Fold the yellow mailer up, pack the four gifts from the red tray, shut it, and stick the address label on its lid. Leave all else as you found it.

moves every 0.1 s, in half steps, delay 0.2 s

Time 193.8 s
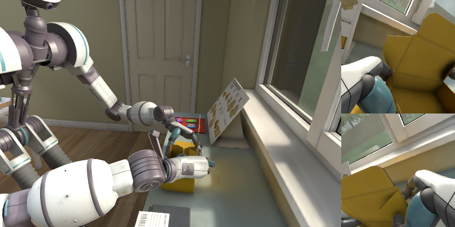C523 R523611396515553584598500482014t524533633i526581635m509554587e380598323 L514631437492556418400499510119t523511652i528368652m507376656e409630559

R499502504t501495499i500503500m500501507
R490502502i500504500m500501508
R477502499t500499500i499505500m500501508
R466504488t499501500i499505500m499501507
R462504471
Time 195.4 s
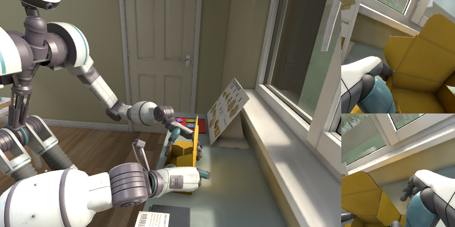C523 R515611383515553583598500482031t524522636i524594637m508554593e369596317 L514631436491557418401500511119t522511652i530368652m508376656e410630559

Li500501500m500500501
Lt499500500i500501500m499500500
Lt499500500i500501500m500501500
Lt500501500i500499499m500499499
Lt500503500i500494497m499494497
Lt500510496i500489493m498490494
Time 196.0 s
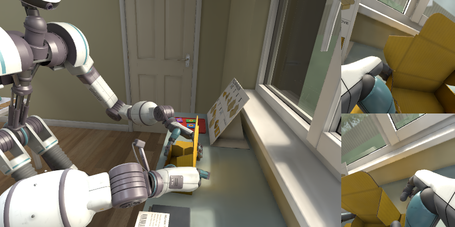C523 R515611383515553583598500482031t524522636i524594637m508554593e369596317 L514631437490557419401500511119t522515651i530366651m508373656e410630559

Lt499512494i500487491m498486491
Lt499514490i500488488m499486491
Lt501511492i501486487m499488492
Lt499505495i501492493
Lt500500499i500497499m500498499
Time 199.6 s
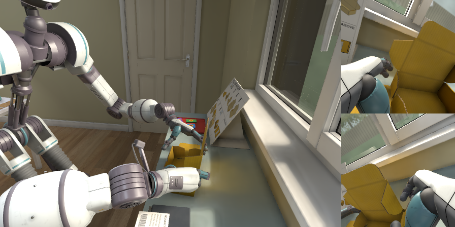C523 R515611383515553584598500482031t524522636i524594637m508554593e369596317 L515629444491558419401500511119t521531641i530346636m506352643e410627565

L451452537i500503503
L460468517i500503503
Li500503503
Li500503502
Li500503502
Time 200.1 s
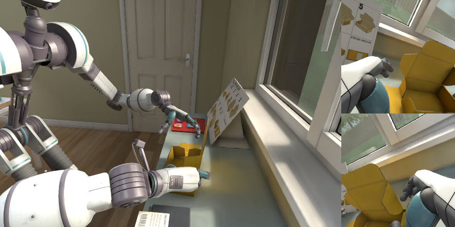C523 R515611383515553584598500482031t524522636i524594637m508554593e369596317 L508618458491558419401500511119t521531641i530349639m506352643e405619580

hold
Li500502502m500501500
Lt500496503i497505505m499521503
Lt501491506i494511508m500565492
Lt500486509i493520510m502582467
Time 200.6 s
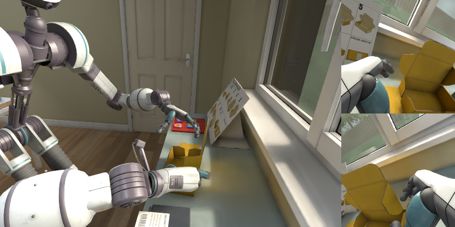C523 R515611383515553583598500482031t524522636i524594637m508554593e369596317 L508618458490557419401499511119t521531641i530352642m506353643e405619581

Lt498485508i495514507m503565453
Lt501490505m503530463
Lt501495502
Lm500503492
Lm500501494
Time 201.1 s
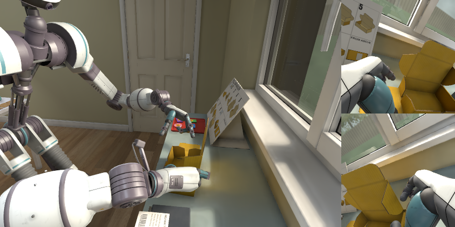C523 R515611383515553583598500482031t524522636i524594637m508554593e369596317 L508618458490557419401499511088t520515651i522370653m508443603e405619580

R484498494494492498500t498497506i499503506 L507498501502506494500t499497501i499503501
R453492482487480494500t497493511i498506511 L520492501506518487500t499493501i499506502
R432486472481472492500t498492514i498509516 L532488503510528482500t500490501i500509501
R428488471478468492500t502491511i499506510e464464468 L533486504509530479500t500489501i500511501
R434488474476466491500t501490506i500509505 L532490505509530479500t500490500i500510500
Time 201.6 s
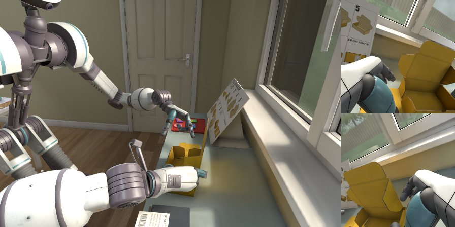C523 R511611382511556582599497488037t522519642i523598644m508554593e367594315 L509617458489559420401503517081t521511653i521373654m508445594e408617582

R441490477476466491500t502490502i500510501 L530492504509530479500t500490500i500510500
R448492481478466492500t501490501i500513501 L527490504509530479500t500490500i500510500
R457492483478466492500t502488500i500511500 L523490503509530479500t500490499i500511497
R466492485478466492500t499487500i500510500 L520492504509530479500t500490493i500511491
R476492488476466491500t497487499i500509499 L520492504509530479500t501490489i500505495
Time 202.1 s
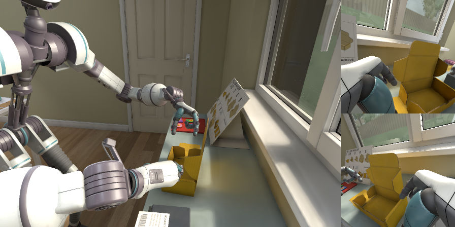C523 R494609375496572570598490517060t524504653i521614655m508554593e360587309 L517615459480569430411518543056t522494653i522391655m508445593e422607585

R485494493478466492500t497491498i500508498 L517494504509530479500t500497495i501503492
R495492496478466492500 L516494503509530479500
R502494504477466494500 L513496503511530480500t500499498i500501498
R507496516475466492500t500499500 L512496505511530480500t498498496i500500499
R510498532476468491500 L509496508511530480500t500498496
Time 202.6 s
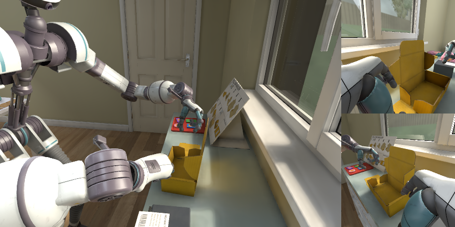C523 R488608372484585551588489546083t522487652i521627654m508554593e365583308 L521614461477578442431528566039t522484646i522402644m508445593e432603581

R513502541476468491500 L506498508509530479500t501500498
R514502546476468491500 L505502507509530479500
R517506545476468491500e564492519 L504508508509530479500
R523510542476468491500 L504518511511530480500
R530514543476468491500 L501524511511530480500
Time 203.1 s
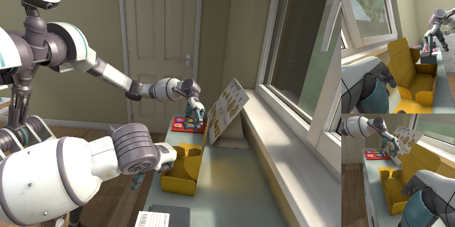C523 R490608378480594527570495571084t522486652i521626654m508554593e379582312 L523614463479587455456532584037t522481642i523402643m508445593e439600576

R532518540476468491500 L498528509511530480500
R532522534476468491500 L495528506511530478500
R527524524476468491500 L492530504511530478500
R521526515476468491500 L487530500511530480500
R518532510476468491500 L487530500511530480500
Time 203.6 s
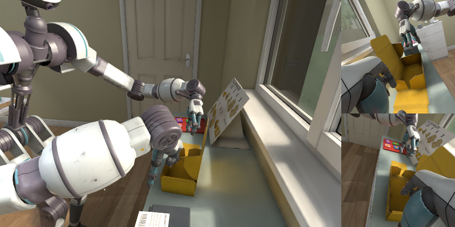C523 R497613387484599501548507588083t522486652i521626654m508554593e396581319 L523620466485594468486530594037t523481642i523402643m508445593e444599573

R518536507476468491500 L486532499511530480500
R512546507479474493500 L490526500508524484500
R508550506485486496500 L496514499505514491500
R501552506492496501500 L500502500
R499544502
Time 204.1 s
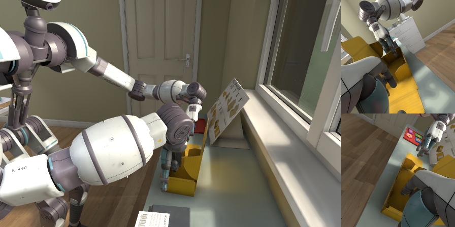C523 R502621389494597479524522595083t522486652i521626654m508554593e405581325 L521628466495598479515522596037t523481642i523402643m508445593e446598571

R500538500
R500536500
R498538499
R498538499i500506498
Ri501508497
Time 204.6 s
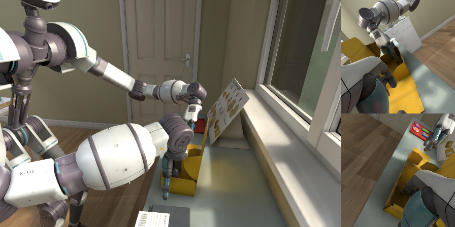C523 R503630390495597477522524595083t522486652i522625654m508555593e405584327 L520628467496598480518521596037t523481642i523402643m508445593e446598570

Ri501509497 L506504499
Ri501511496
Ri501512496
R498532499i501513495m501499500
Ri501514495e507494504
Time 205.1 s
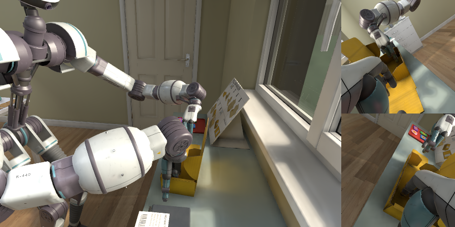C523 R503631390496598480522520595082t522486652i521623655m508555593e404585327 L520628467496598480518521596037t523481642i523402643m508445593e446598570

Ri501515494 L510504500
Ri501516494
Ri501517493
Ri501517493
Ri501517493
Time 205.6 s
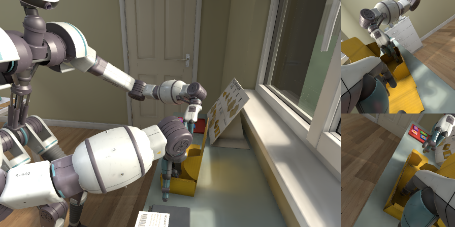C523 R503631390496598480522520595083t522486652i521625654m509555593e404584327 L521629467496598480518521596037t523481642i523402643m508445593e446598570

Ri502517493m499498500
Ri502517493
hold
Ri502515493
Rm500499500
R498532499i502511495 L506516499
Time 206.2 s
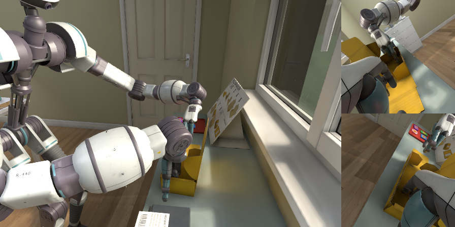C523 R503631390496598479522521595086t522486652i521632652m508554592e404584327 L521628467496598480518521596037t523481642i523402643m508445593e446598570

R498534499 L507536504
Ri502510495 L507548504
Ri502509496 L506538499
R498534499 L504526495
Ri502509496m501499501 L502518494
Ri502508496 L502516491
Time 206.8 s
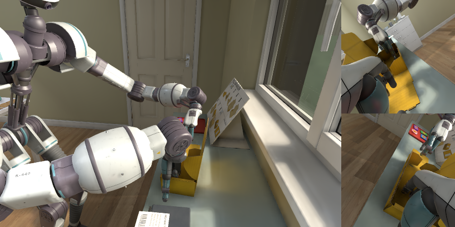C523 R503631390496598480522521595086t522486652i521632652m508554592e404584327 L521635467496598480518521596037t523481642i523402643m508445593e445600569

L501512483
Rm500500501 L499512476
Ri502509496 L497512472t500501501
L498512477
hold
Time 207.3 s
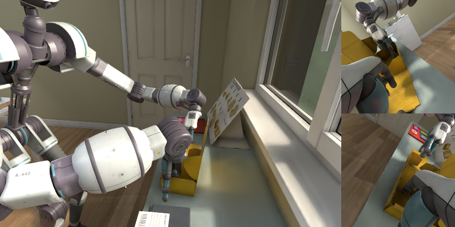C523 R503631390496598480522520595086t522486652i521631652m509554593e404584327 L521637465496598480518520596036t523481641i523402643m508445593e445601567

L500514487
Lt500496500
hold
Lt500495499
Ri503509496m499500501 Lt500494499
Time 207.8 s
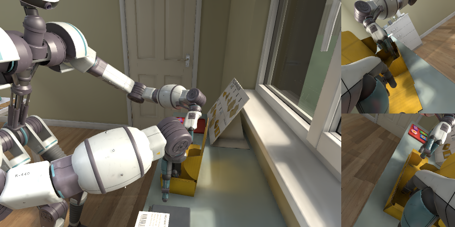C523 R503631390496598480523520595086t522486652i521631652m509554593e404584327 L521636463497598481517519597041t523485643i523402643m508445593e446601566

Ri503510496
L501508493t499493498
L501496496
Ri503509496 L501484493
L500472487t500493497
Rm501499500 L498466477e511488499
L496464471
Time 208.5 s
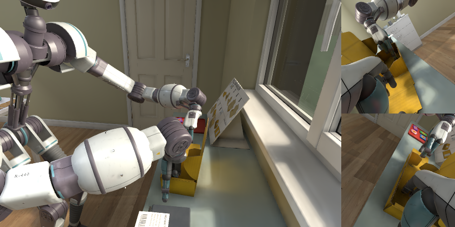C523 R503631390496598480523520595087t522486652i522632652m508555593e403584326 L521634464496598481517519597039t523483643i523402643m508445593e446601567

Ri502509496 L495462462t500493496
L493466458t499493497
Rm500499499 L498490483
L508520522
L515538551t500499500
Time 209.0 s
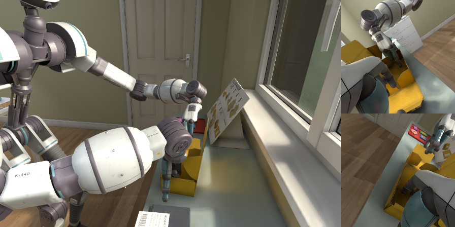C523 R503631390496598480523520595086t522486652i522632652m509555593e404584327 L520624458497598481517519597034t522479640i523402643m508445593e450597566

L517540555
L512548533t501501501
L505558507t501504502
Rm500498499 L499546476t500504502
L494524456t500503501
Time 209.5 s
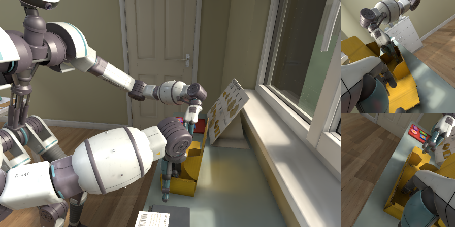C523 R503631390496598480522520595086t522486652i522632652m509555593e404584327 L521631467496598480518521596032t522477640i523402643m508445593e446599569

L494504451t500502500
L493502458
L497496472
L500490484
L500474484
